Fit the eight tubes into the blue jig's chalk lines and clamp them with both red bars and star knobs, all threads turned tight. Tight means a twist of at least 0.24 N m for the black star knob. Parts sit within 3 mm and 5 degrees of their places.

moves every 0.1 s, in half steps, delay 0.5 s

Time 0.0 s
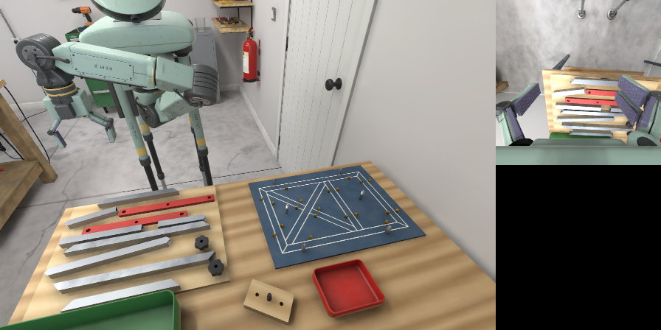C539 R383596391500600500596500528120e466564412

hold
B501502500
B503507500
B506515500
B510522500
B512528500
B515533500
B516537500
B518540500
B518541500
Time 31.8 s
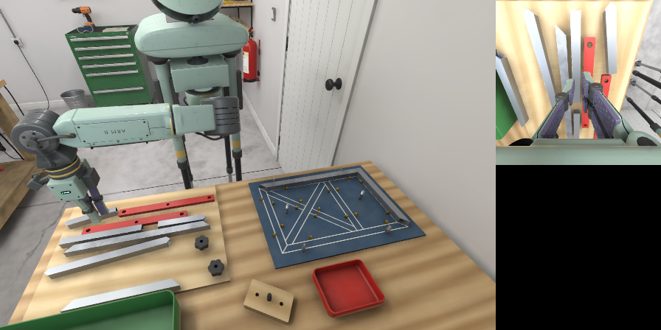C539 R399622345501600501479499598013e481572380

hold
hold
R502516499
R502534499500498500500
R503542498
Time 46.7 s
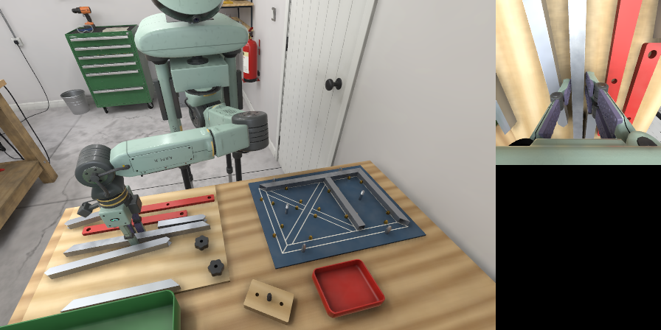C539 R421640342500600500478500598022e501584384

hold
hold
R500472500
R504444500
R523416499
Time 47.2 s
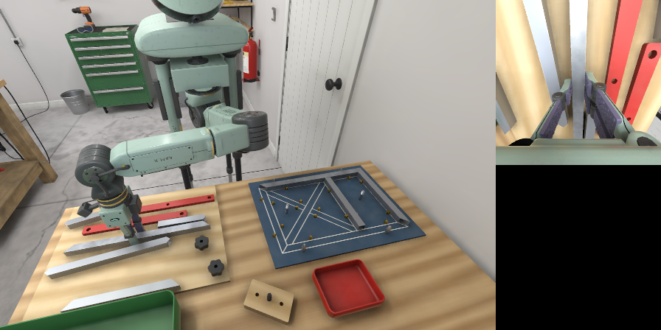C539 R421640342500600500478500598020e501584384

R552408502
R587424501
R613450501
R623478499
R630490499
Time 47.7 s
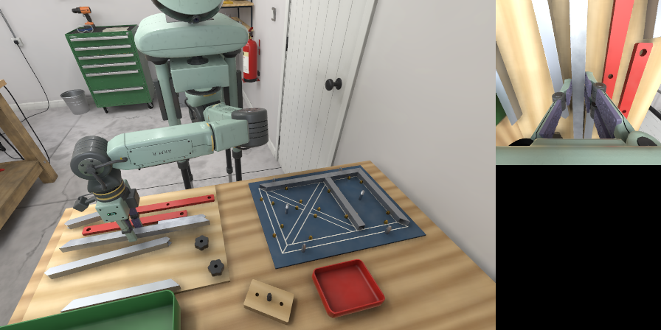C539 R422633342500600500478500598020e500581384

R631498501
R631498501
R629498500
R629498500
R629498500e540494565
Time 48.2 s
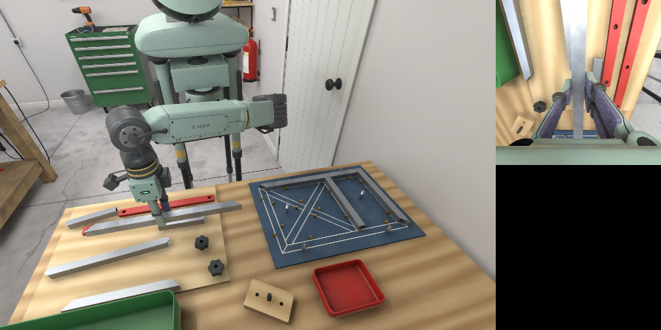C539 R447619342500600500478500598020e514576396

R626500500e530486561
R627498501
R629498500
R629498500
R629498500
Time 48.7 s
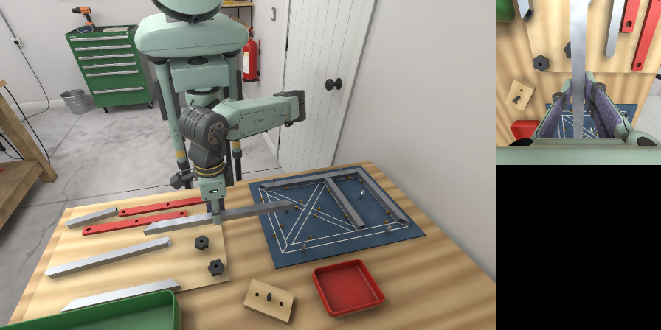C539 R482618342499600500478500598020e530581413

R629498500
R629500500
R626502500
R623506499
R621516500
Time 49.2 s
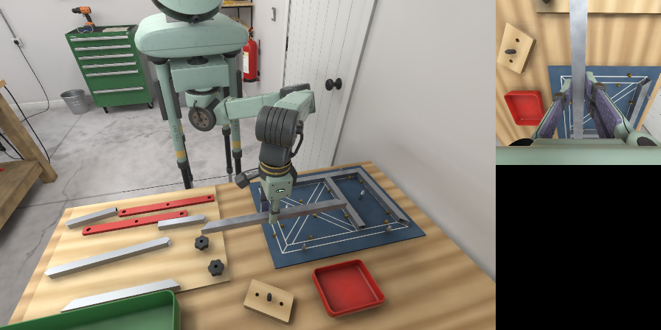C539 R516619342499600500478500598020e537581426

R602530499
R565538498
R529540498
R508526497
hold
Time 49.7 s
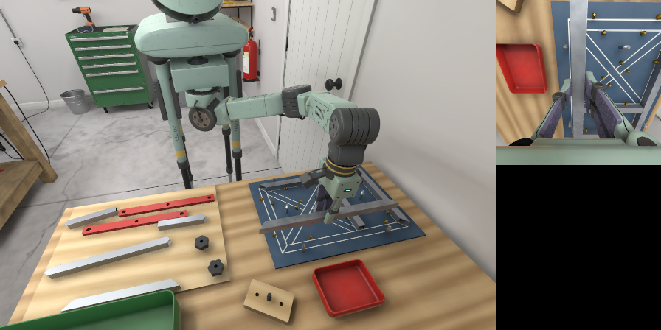C539 R550620343499600500478500598020e539583429

hold
hold
hold
hold
hold
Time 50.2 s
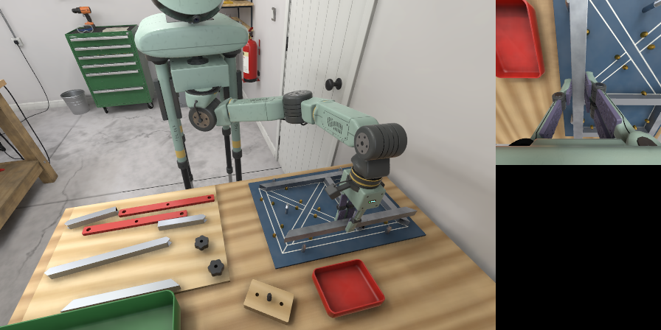C539 R563628343500600500478500598020e540588428

hold
R500510500500502500500
R501522502
R501526502
R501522502
R498518501
R500520500
R503518501
R503516501
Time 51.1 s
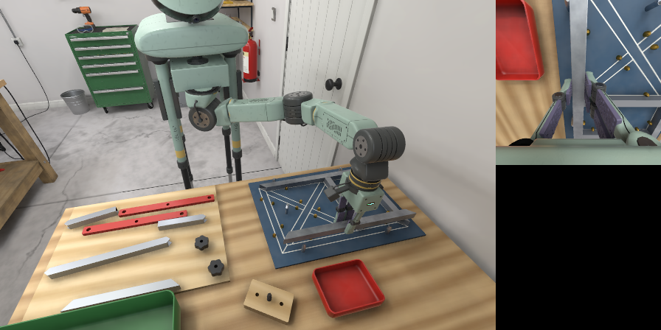C539 R563631343500600500479500598020e541589428

R501514502
R500514500
R500512500
R500508500
R500504500
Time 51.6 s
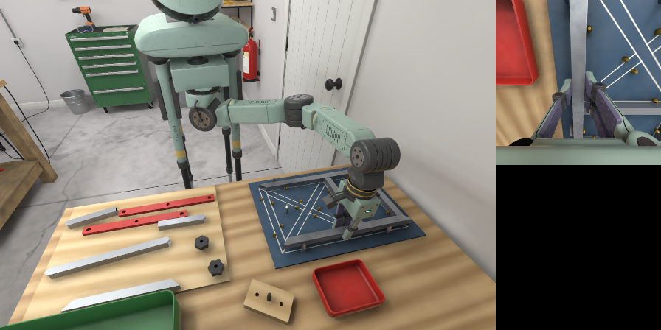C539 R563637343500600500479500598020e542592429

hold
hold
R500502500500500500510
R500502500500500500507
hold
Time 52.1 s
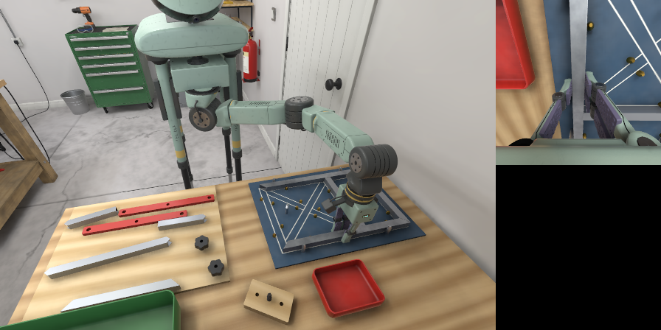C539 R563641343500600500479500598020e542594430

R500500500
hold
hold
R500472500
R497444499
R478418502
